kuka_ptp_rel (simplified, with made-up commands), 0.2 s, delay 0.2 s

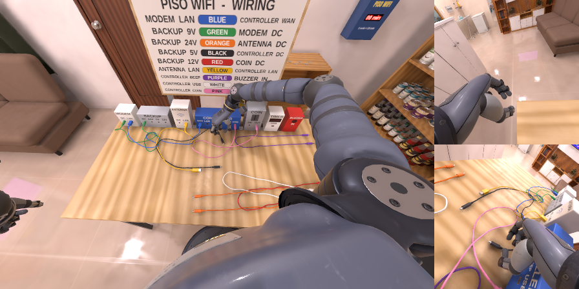R joints 80 47 -107 70 -53 58 112, 540 -266 48, -19 -8 -98, 19 98 -11, 11, tips 18 28 107, 18 65 108, 6 44 74, -10 40 66, -21 39 60. L joints 91 80 -107 130 -139 93 -35, 444 419 174, 35 -4 -93, -11 -99 0, 22, tips 14 -28 124, 23 -65 125, 7 -66 125, -10 -40 66, -22 -39 59. Torso joints 723. Base. Head -26 54. Camera 116 -32 625, 52 -25 -81, -44 -90 0

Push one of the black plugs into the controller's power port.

R: PTP_REL {A1 -0.63, A2 0.09, A3 0.09, A4 0.02, A5 0.12, A6 -0.65, A7 -0.26}
R: GRIP(11.2)
L: PTP_REL {A1 -0.01, A2 -0.02, A3 0.00, A4 -0.05, A5 0.01, A6 -0.03, A7 -0.01}
